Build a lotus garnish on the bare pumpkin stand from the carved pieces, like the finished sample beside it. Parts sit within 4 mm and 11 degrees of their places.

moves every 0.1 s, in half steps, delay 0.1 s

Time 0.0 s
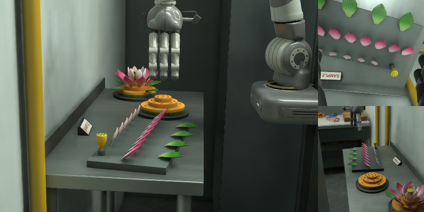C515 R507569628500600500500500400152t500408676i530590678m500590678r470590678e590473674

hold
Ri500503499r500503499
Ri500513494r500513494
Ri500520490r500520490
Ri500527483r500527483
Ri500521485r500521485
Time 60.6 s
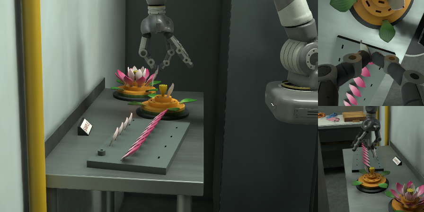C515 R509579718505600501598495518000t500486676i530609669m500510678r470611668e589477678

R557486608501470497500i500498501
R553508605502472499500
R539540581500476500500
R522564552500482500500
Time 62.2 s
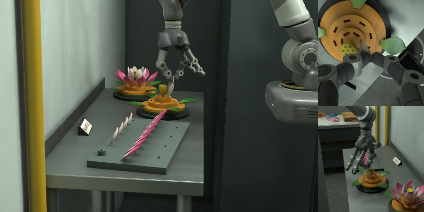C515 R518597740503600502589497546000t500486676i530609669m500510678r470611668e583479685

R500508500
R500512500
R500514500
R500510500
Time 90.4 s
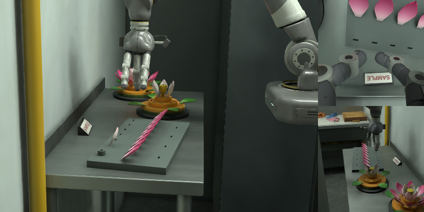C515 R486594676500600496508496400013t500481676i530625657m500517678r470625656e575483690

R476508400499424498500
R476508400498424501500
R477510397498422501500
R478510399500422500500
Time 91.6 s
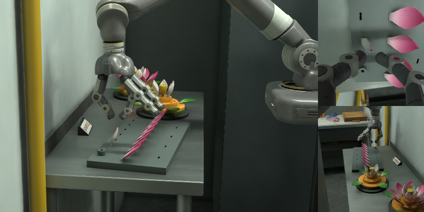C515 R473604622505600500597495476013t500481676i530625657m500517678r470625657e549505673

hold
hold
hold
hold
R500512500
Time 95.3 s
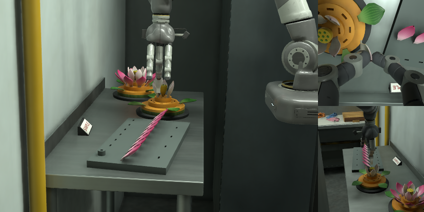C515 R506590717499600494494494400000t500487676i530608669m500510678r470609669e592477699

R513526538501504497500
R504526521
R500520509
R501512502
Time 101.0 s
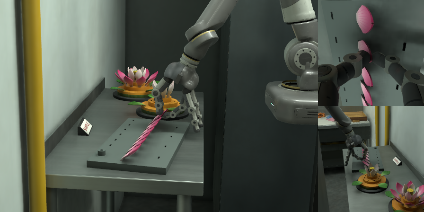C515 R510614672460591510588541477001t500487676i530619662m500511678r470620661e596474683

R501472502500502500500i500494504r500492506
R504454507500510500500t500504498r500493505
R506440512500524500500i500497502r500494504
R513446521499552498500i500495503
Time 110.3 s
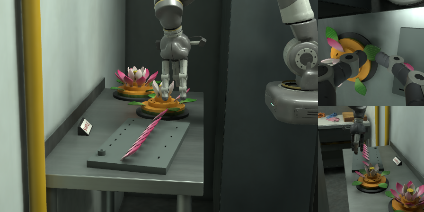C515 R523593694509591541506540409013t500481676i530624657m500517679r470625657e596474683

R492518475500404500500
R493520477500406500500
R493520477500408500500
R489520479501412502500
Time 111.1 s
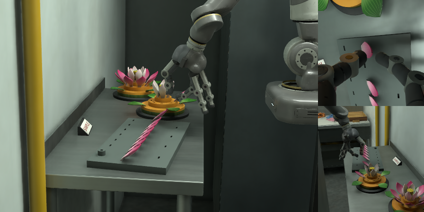C515 R518602684466590526587541472013t500481676i530624657m500517679r470625657e609471681

R490524498498492501500
R495516503
hold
hold
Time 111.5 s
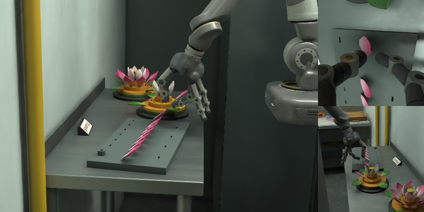C515 R515607683464590523589541478013t500481676i530624657m500517679r470625657e605472682

hold
R500500500
R495510503
R491520505500502500500
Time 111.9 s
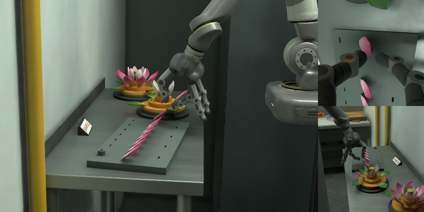C515 R515608684464590523588541478013t500481676i530624657m500517679r470625657e604472682

R488526508
R490526507t500505500m500494500
R492520506t500506500
R495512503m500493499
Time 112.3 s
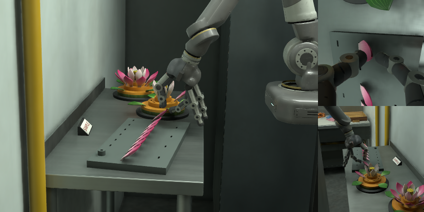C515 R513613685464590524588541477008t500483676i530624657m500515679r470625657e597474683

R498506501t500506500m500493499
Rt500501499m500497499
Rt500503498i500498502m500494497r500498502
Rt500503498i500496504r500495505
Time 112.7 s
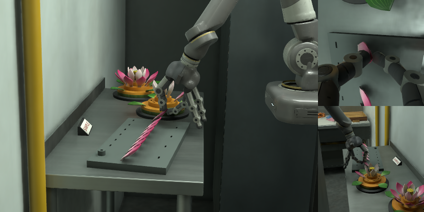C515 R513614685464590524588541477002t500486676i530624657m500511679r470625657e597474683

Rt500505498i500494505m500493497r500493506
R500496500i500492506m500494498r500494505
R500486500i500492506r500495504
R500472500
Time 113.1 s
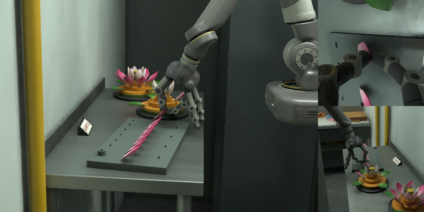C515 R512613685464590524588541477001t500487676i530616664m500511678r470617663e598473683

R499450503500506500500i500495504r500497502
R500432504500516500500i500494504r500497502
R503426505500544500500
R501426511500572500500r500496502
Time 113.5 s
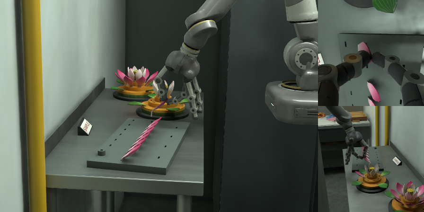C515 R513601686466590527585541468001t500487676i530610668m500511678r470614666e607471682

R499436516499588498500
R502446521499596498500r500496503
R504452525501600497500
R503454528501600497500
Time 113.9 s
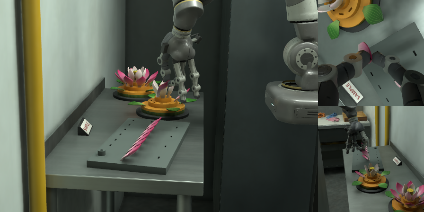C515 R514586691495591541539540417000t500487676i530608669m500511678r470609669e600473682

R504458534501598497500
R506460542502600499500r500501499
R507464546502600499500
R508468547499598498500
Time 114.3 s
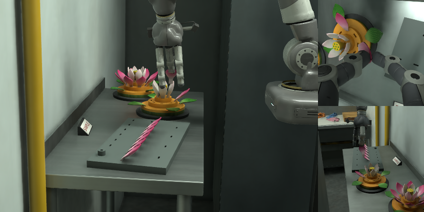C515 R516577698524591533472539412000t500487676i530608669m500510678r470609669e590476684

R510472551499598498500r500499501
R514476554501598497500
R515480555502598499500e481510537
R516482557500598500500r500501499
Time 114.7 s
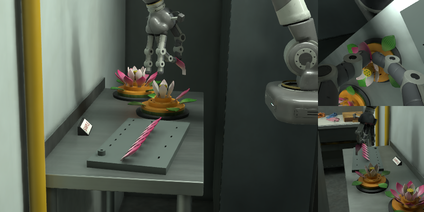C515 R519571709540591507420539455000t500487676i530608669m500510678r470609670e584479691

R516486559498596501500
R518490558500596500500
R517494556500596500500r500499500
R520498557500596500500
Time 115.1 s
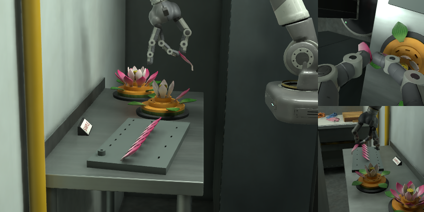C515 R522569720536591481409539514000t500487676i530608669m500510678r470610668e586479697

R520502557500596500500
R519504555501596502500
R521508554501596502500
R522512552501596502500
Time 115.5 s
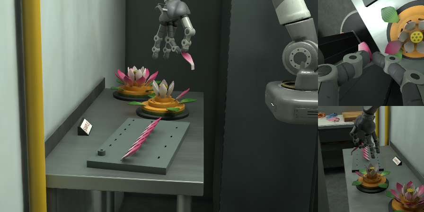C515 R526570732513591462442538572000t500487676i530608669m500510678r470608669e592477700

R519516551501596502500
R518520549503596501500
R516524546503596501500
R515530542503596501500
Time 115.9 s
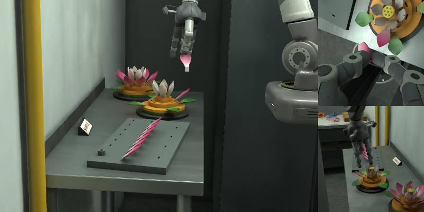C515 R529574743484592464506538592000t500487676i530608669m500510678r470608669e601474698

R514540540502596499500
R509550536502590499500
R498564523503566501500
R489576510503542501500
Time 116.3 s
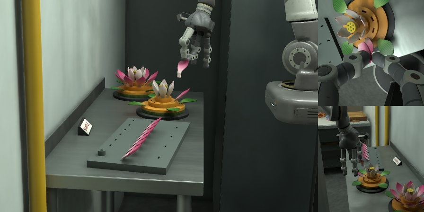C515 R531584752465592482564538567000t500487676i530608669m500510678r470608669e607472695

R484572495502520499500
R481558485
R486540485
R493524490
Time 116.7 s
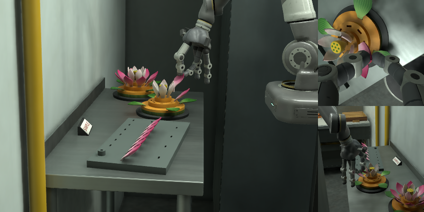C515 R528598751463592487573537558000t500487676i530608669m500510678r470608669e600474698

R497510495
hold
hold
hold
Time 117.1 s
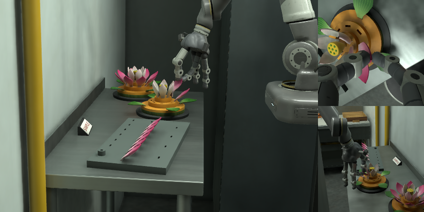C515 R527600750463592488572537558000t500487676i530608669m500510678r470608669e600474698

R500500500
R500502500
R500506500504500498500
R499508498504500496500
R499508498
R500510500
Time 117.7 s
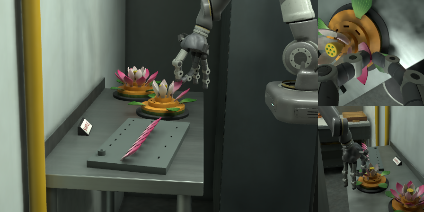C515 R527602750465593490573534559000t500487676i530608669m500510678r470608669e599474698

R500514500
R500514500
R500510500
hold
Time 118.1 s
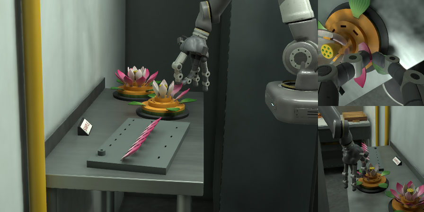C515 R527604750465593489573534559000t500487676i530608669m500510678r470608669e597475699

hold
hold
R499506498
R499510498t500503499m500495498
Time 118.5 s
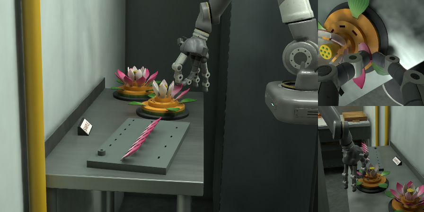C515 R527605750465593489573534559000t500487676i530608669m500510678r470608669e597475699

R500508500t500501500m500498500
R501502502t500499500m500501500
R504500503t500498500m500502500
R504498503t500496500m500503500
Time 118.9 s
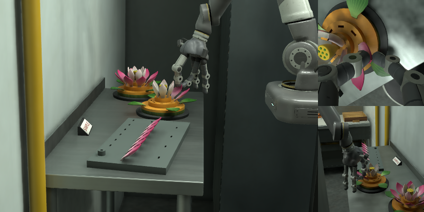C515 R527606750465593489573535559003t500486676i530608669m500512679r470608669e596475699

R506488504t500495500m500504500
R509476500i500508495m500504500r500508495
R511462486500498500500i500512492r500511492
R509454464502496499500i500512491r500512491
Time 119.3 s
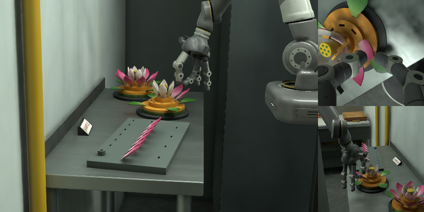C515 R529600748465593490572534560012t500481676i530617663m500516679r470616663e601474697

R498460429502488495500i500508493r500509493
R487474399503478487500i500505495r500506495
R479486383506466481500
R475492376509456478500i500502498
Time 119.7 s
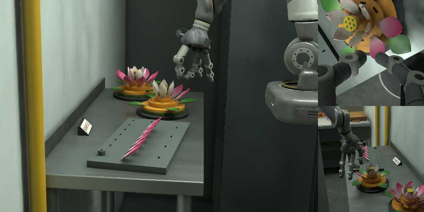C515 R527594726477596488562524575013t500481676i530623657m500517679r470624658e610471690

R475494376511452477500r500501499
R473498377512450478500
R475500376514448479500i500501500
R474502374517448480500
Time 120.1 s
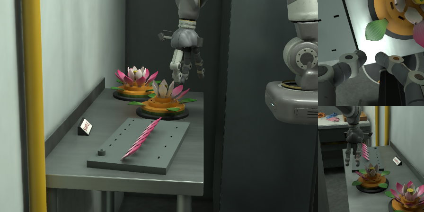C515 R522594702495600492536509593013t500481676i530625656m500517679r470624657e606472685

R474504374520448481500
R474506374520448483500
R477506375521450487500
R477508375521450489500
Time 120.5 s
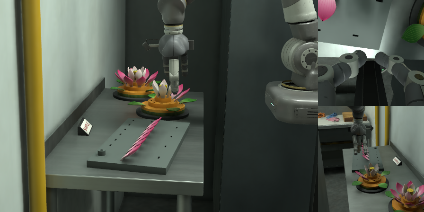C515 R516595671508599512492488599013t500481676i530625657m500517679r470624657e595474678

R477508375525448492500
R477510375526448494500
R477512375525450496500
R478512377525450501500
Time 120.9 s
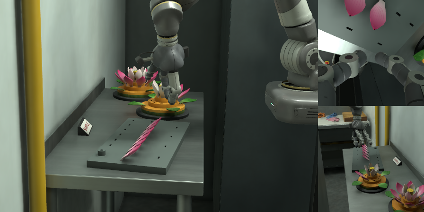C515 R512597647504595532458473587013t500481676i530625657m500517679r470624657e584480664

R478512377524450503500
R480514376525448505500
R481516378524448508500
R479518378523450511500
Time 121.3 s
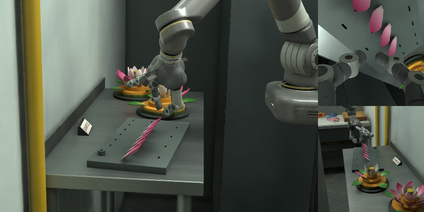C515 R506600616482585549428455553013t500481676i530625657m500517679r470624657e578490646

R479518383522452512500
R478518386520456512500
R479518396513466512500
R479518410506478508500
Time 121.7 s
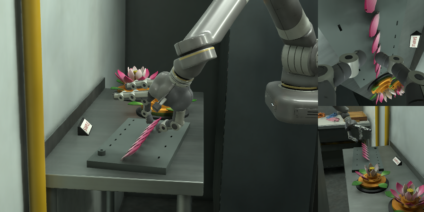C515 R501604592461576552421444524013t500481676i530625657m500517679r470624657e577501628

R478520435503488505500
R480522456
R485520483
R488514504
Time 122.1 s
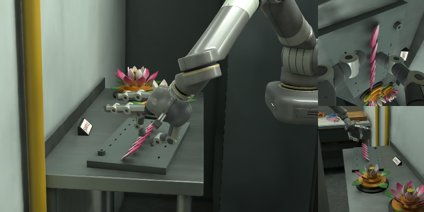C515 R497608584458575551421442521013t500481676i530625657m500517679r470624657e575510621

R494508510
hold
hold
hold
R492508506502498499500
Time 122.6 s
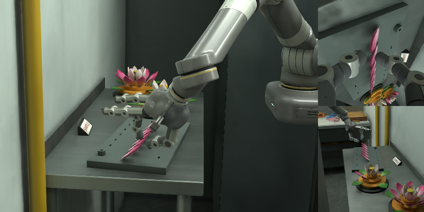C515 R496609585458575551421442521013t500481676i530625657m500517679r470624657e575510621

R488518511504498498500
R485522514e483512502
R488520515t500505500m500495500e483508506
R491516513t500506500m500494500
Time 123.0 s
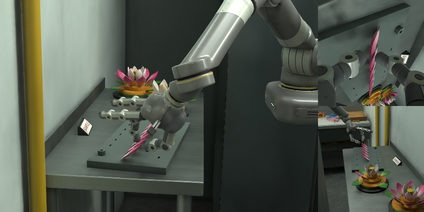C515 R494613587458575552421442519012t500481676i530625657m500517679r470624657e572512621

R493512508m500494500
Rt500506499m500493499
Rt500501499m500498499
Rt500503498i500498501m500494497r500498502
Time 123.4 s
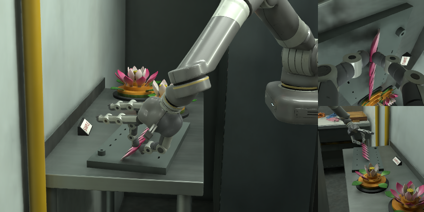C515 R493615588458575552421442519001t500486676i530625657m500511679r470624657e571512622

Ri500495504r500495504
Rt500504499i500494505r500493506
R501498502i500492506r500493506
R501486502i500492506r500493505
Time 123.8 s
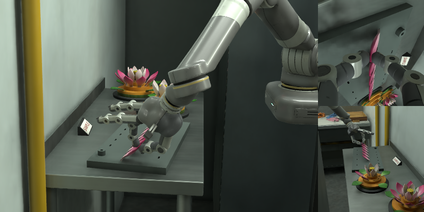C515 R493615588458575551421442519001t500486676i530619661m500510678r470619661e571512622

R501472502i500492506r500492506
R502458517500502500500i500493505r500493505
R503450537500506500500
R506450569500518500500
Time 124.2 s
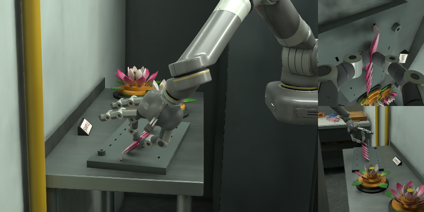C515 R493608591459575552421442520001t500487676i530610668m500510678r470610668e573507625

R508454595500534500500
R506458605500556500500
R506460605502572499500
R504464601501580497500
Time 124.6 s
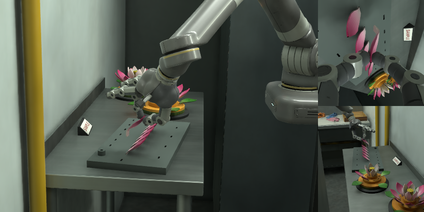C515 R495598611477575562432442545001t500487676i530608669m500510678r470609669e572502632

R503466599501584497500
R502468602501586497500
R502470602499586498500
R503470604500586500500e449512555
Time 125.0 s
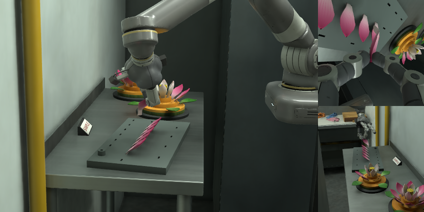C515 R497590634518576563471443577000t500487676i530608669m500510678r470609669e563505639

R505470607502586499500
R505472607499586498500
R507474606499586498500
R508474608499586498500
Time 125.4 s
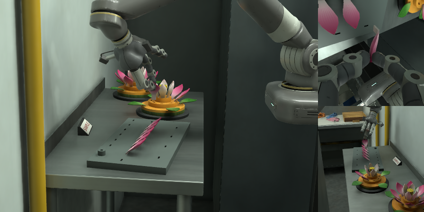C515 R499583659555576534530444577000t500487676i530608669m500510678r470609669e554505654

R509476610499584498500
R510476612500584500500
R511476611500584500500
R513478610500584500500
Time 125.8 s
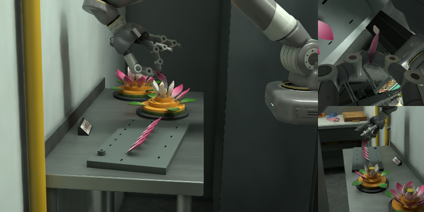C515 R501577682564576493571444543000t500487676i530608669m500510678r470609669e552502672

R515480609500584500500
R515482609500582500500
R515484609500582500500
R517486608501582502500
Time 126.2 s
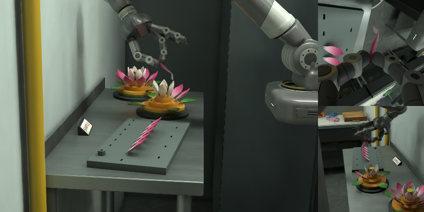C515 R504574703550576459583444498000t500487676i530608669m500510678r470609669e554499686

R518486607501582502500
R518490605501584502500
R518494605500584500500
R519500605500582500500
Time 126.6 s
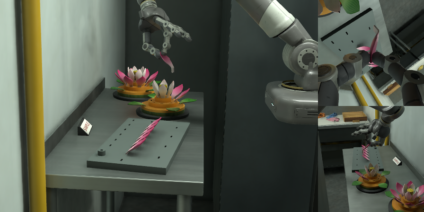C515 R507571726515577438565445447000t500487676i530608669m500510678r470609669e555499693

R518504603503582501500
R518512603503582501500
R518522601503578501500
R517544595503568501500
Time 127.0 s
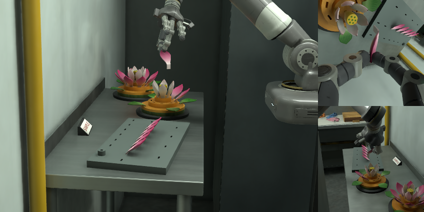C515 R510573749475577441521445419000t500487676i530608669m500510678r470609669e550505696

R514568580502554499500
R507584541500534500500
R502588504501516502500
R501576479
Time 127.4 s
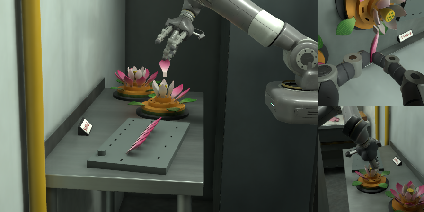C515 R512590763456577454491445417000t500487676i530608669m500510678r470609669e540520698

R498560474502500499500
R499542480
R500526487
R501512493e499500494
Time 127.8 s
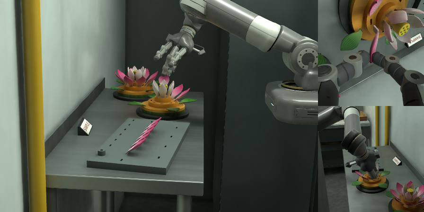C515 R512600759456577455490446417000t500487676i530608669m500510678r470609669e536526694

hold
hold
R500504500502498499500
R499508498504498498500
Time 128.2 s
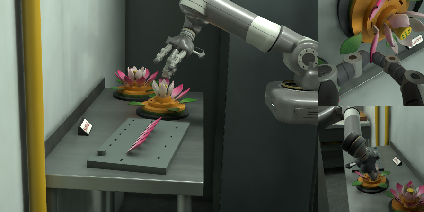C515 R512601759456577455491446416000t500487676i530608669m500510678r470609669e536526694

R501510497
R501510497502500499500
R499512498
R499514498
